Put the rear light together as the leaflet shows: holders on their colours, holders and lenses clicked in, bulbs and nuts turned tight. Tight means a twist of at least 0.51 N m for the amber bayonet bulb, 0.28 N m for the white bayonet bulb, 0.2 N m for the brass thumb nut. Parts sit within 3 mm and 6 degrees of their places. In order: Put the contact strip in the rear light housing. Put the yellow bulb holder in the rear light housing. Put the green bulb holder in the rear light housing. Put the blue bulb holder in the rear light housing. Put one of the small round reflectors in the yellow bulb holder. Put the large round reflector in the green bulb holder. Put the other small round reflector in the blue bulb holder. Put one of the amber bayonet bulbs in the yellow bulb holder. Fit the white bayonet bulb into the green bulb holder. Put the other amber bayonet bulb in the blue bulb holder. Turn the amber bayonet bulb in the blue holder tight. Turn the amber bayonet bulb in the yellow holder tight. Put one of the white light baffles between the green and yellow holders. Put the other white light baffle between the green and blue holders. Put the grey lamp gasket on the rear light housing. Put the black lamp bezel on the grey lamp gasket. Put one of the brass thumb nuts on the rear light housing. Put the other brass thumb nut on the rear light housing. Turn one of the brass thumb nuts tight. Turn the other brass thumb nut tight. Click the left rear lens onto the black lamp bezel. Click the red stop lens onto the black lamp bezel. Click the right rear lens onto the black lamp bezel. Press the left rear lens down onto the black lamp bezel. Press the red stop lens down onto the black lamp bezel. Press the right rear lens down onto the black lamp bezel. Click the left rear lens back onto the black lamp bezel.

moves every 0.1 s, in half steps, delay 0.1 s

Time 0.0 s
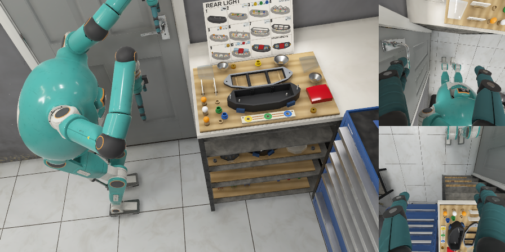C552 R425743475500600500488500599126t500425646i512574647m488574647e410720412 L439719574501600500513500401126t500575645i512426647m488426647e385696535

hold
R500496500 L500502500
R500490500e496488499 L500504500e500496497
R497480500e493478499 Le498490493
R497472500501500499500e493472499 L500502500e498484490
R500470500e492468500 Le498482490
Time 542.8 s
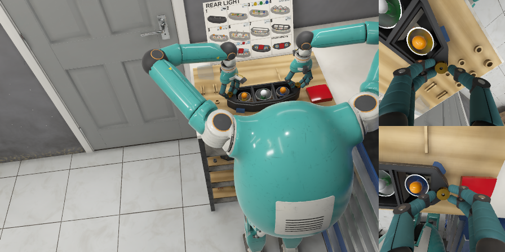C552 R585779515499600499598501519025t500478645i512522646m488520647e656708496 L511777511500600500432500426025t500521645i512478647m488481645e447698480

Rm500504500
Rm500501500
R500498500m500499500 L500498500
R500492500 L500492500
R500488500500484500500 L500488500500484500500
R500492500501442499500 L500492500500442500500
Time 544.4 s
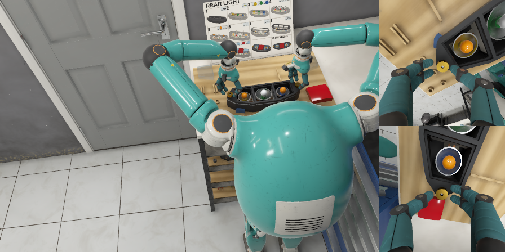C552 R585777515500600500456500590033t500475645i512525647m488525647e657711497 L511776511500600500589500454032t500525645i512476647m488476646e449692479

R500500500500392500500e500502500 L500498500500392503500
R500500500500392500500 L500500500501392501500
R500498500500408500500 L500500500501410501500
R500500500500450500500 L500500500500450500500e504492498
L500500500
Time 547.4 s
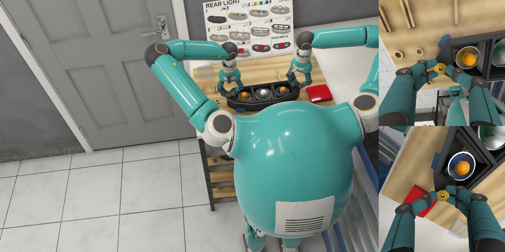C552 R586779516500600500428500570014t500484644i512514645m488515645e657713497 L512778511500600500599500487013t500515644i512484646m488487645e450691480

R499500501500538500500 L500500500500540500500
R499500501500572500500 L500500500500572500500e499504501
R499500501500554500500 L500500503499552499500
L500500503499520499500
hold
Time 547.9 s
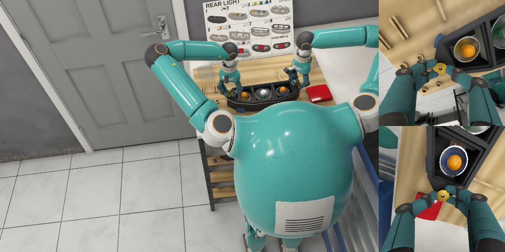C552 R586779516501600500455500589014t500484644i512514645m488515645e657713497 L512778511500600500589500455013t500515644i512483646m488487644e450692480

hold
R500500503500540500500 L503500503501540499500
R500500503500572500500e499490499 L503500503501572499500
R499500501500554500500 L502500504500552497500i500527487m500516493
R493498502500522503500i500473488m500482492 L504498507500520497500i500529486m500513495
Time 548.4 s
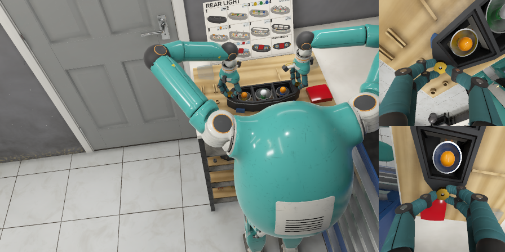C552 R587779516502600500480501598013t500483644i512517646m488511644e657712497 L511778510499600500574500432012t500514643i512481646m488490644e449693480

Ri500471487m500490496
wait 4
Lt500475486i500530485m500511495
hold
Ri500471485m500492496
hold
Rt500524488i500477490m500494497 Lt500481490i500524490m500508497
Rt500509497i500492498m500498499 Lt500493497i500509497m500503499
Rt500499500i500501500m500501500 Lt500501500i500499500m500499500
Rt500498500i500502500m500502500 Lt500502500i500498500m500498500
Rt500497500i500503500m500503500 Lt500503500i500497500m500497500
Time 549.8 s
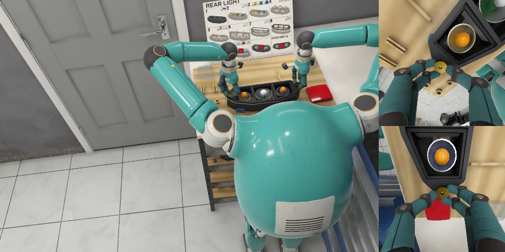C552 R587779516502600499490501599013t500482645i512518646m488507643e657711497 L511778510499600499568500426014t500516644i512480646m488490645e449694480

Rt500496500i500504500m500504500 Lt500503500i500496500m500497500
R492500500t500491500i500507500m500517502 Lt500509501i500495500m500489500
Rt500491500i500505500m500521503 Lt500510501i500497500m500487500
Rt500495500m500522503 Lt500508501i500498500m500487501
Rt500499500m500509502 Lt500503501m500494501
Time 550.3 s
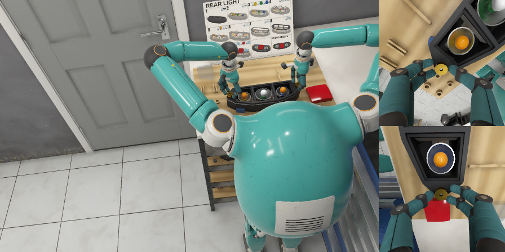C552 R586779516500600500490500600032t500473645i512525646m488520645e657711497 L512777511500600500567500426031t500524644i512475646m488478645e449694480

Rm500500501 Lm500499501
hold
Lm500502500
hold
Lm500501500
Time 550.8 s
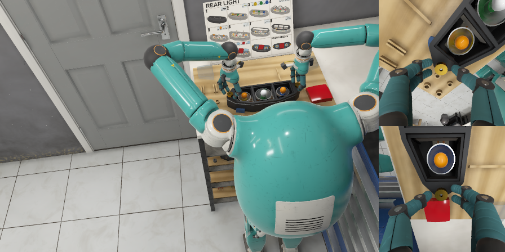C552 R586779516500600500490500599037t500472645i512525646m488526647e657712497 L512778511500600500567500426037t500527645i512474646m488474646e449694480

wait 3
R501500499t500507500i500492500m500492500 L500500497t500492500i500508500m500508500
R503502497t500511500i500489500m500488500 Lt500488500i500512500m500511500
Rt500511500i500489500m500488500 Lt500488500i500512500m500512500
Rt500511500m500493500 Lt500497500i500501500m500501500
R500500500t500507497i500494498m500495498 L500502500t500492496i500506497m500507497
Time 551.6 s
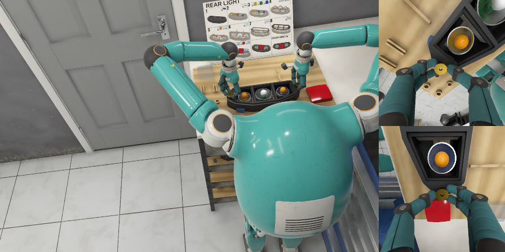C552 R586779515500600500490500599018t500481646i512517647m488516647e657712497 L512778511500600500567500426018t500518646i512483647m488482647e449694480

Rt500519490i500484493m500486493 Lt500479489i500516493m500516493
Rt500529482i500475487m500477488 Lt500469482i500525488m500525488
Rt500530483i500475488
Rt500531483i500474488m500477490 Li500525488m500524489
Li500525489
Rt500530483m500477489
R499498501500504500500 L500498500500504500500
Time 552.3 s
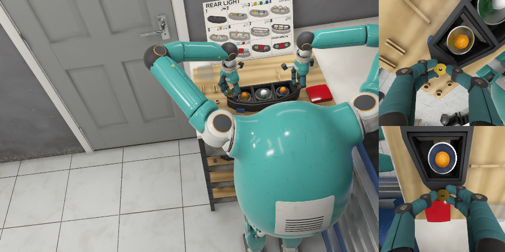C552 R586779515500600500490500599014t500484644i512515646m488513646e657712497 L512778511500600500567500426013t500515644i512484646m488485645e449694480

R500498500500530500500 L500498500500528500500
R500498500500552500500 L500498500500550500500e500502500
R500500500500538500500 L500500500499538499500
R499500501500514500500 L503500500499516499500i500526487m500521490
hold
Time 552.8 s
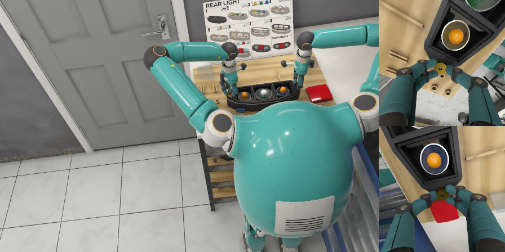C552 R586779515501600500515500599013t500484644i512515646m488513646e657711496 L512778511500600500547500412013t500515644i512483646m488487645e449694480

hold
hold
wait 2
R499498501499528501500 L503498500500528500500
R499498501499550501500 L503498500500550500500
R499500501500536500500 L503500500500538497500i500528487m500520491
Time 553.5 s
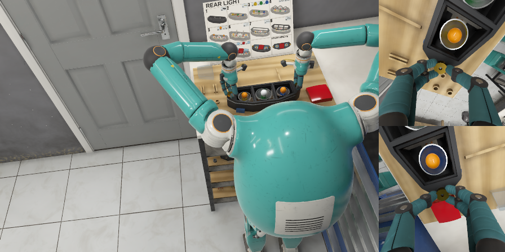C552 R586779515501600499524501597013t500484644i512514646m488513646e657711496 L511778511499600500539500408013t500515644i512483646m488487645e449695480

R499500501500514500500 L503500500500516497500
Li500529486m500518492
Lm500515493
hold
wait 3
R499498501501528501500
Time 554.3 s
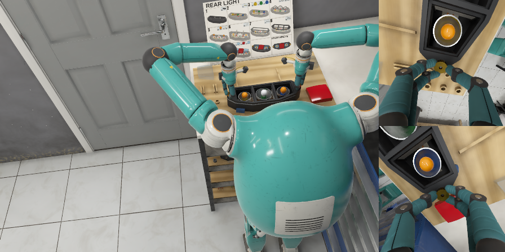C552 R586779515501600499539500592013t500484644i512514646m488513646e657711496 L511778511500600500523500403012t500515644i512482646m488490644e448696480

R499498501501550501500
R499498501500538500500
hold
hold
hold
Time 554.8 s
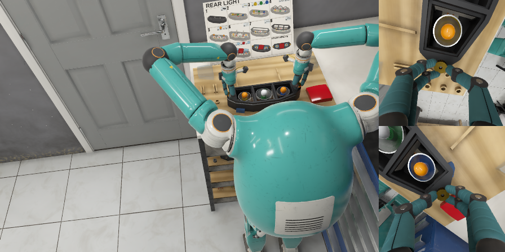C552 R586779515501600500560500580013t500484644i512514646m488513646e657711496 L511778511500600500523500403012t500515644i512482646m488490644e448696480

hold
Li500530485m500514494
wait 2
R499500501499528501500
R499500501499550501500
R501498501501538501500
R501498501501516501500
hold
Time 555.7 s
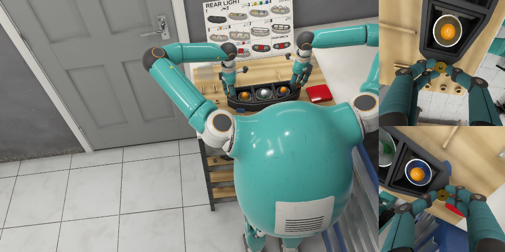C552 R586779515500600500576500564013t500484644i512514646m488513646e657711496 L511778511500600500523500403012t500515644i512482646m488490645e448696480

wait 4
Lt500485493i500516493m500507497
Lt500501500i500501500m500501500
Lt500501500i500499500m500499500
Rm500478490 Lt500502500i500498500m500498500
Lt500503500i500497500m500497500
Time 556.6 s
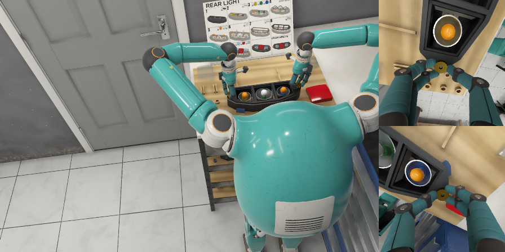C552 R586779515500600500577500564013t500484644i512514646m488513646e657711496 L511778511500600500523500403017t500517644i512480647m488488645e448696480

Lt500508500i500493500m500489500
Lt500509501i500493500m500486501
Lt500506501i500496500m500486501
Lm500494501
Lm500499500
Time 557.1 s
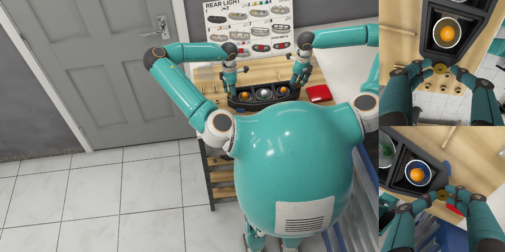C552 R586779515500600500577500564013t500484644i512514646m488513646e657711496 L512778511500600500523500403036t500526645i512474647m488473646e448696480

Lt500501500m500502500
hold
L500498500
L500496500
L500496500499480501500e506490500
L500498500500442503500
L501498501501416501500
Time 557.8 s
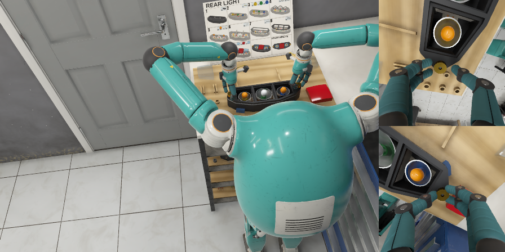C552 R586779515500600500577500564013t500484644i512514646m488513646e657711496 L512777511500600500529500404036t500527645i512474647m488474646e448695480

L500500500501410501500e504490498
Re497492500 L500500500500408500500
L500500500500408500500
L499500501500428503500
L500500500500466503500
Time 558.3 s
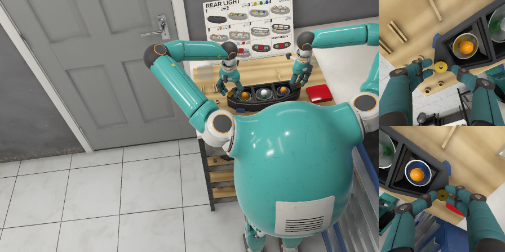C552 R586779515500600500577500564013t500484644i512514646m488513646e657710496 L512777511500600500590500457036t500527645i512474647m488474646e449692479

L501500501500492500500
L500500500
hold
hold
hold
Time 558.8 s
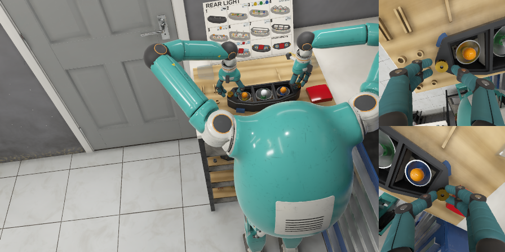C552 R586779515500600500577500564013t500484644i512514646m488513646e657710496 L512777511500600500596500471036t500527645i512474647m488474646e450692480

L503504506t500492500i500508500m500508500
L506506508t500489500i500512500m500511500
L504504507t500489500i500512500m500512500
L503502503t500497500i500502500m500501500
Lt500493497i500505498m500506498
Lt500484492i500511494m500514494
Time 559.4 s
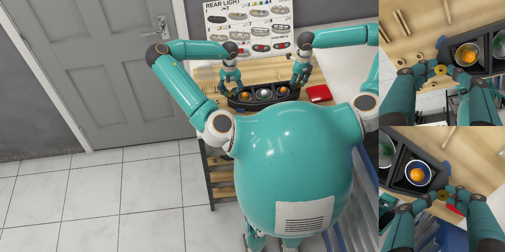C552 R586779515500600500577500564013t500484644i512514646m488513646e657710496 L513778512500600500596500471019t500518646i512483647m488481647e451692481

Lt500476488i500519492m500521491
Lt500480490i500515493m500518492
Lt500480490i500515494m500519492
Lt500477488i500517493m500522491
Lt500474486i500519492m500524490
Lt500471483i500521490m500526488
hold
Lm500526488
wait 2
L500498500500528500500e501494499
L500498500500550500500
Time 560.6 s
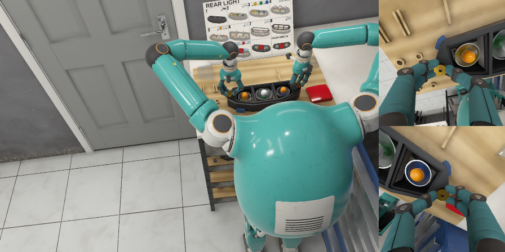C552 R586779515500600500577500564013t500484644i512514646m488513646e657710496 L513778512500600500596500471013t500515644i512487645m488483646e451692481

L500500500500538500500
hold
Li500512495m500529486
hold
hold
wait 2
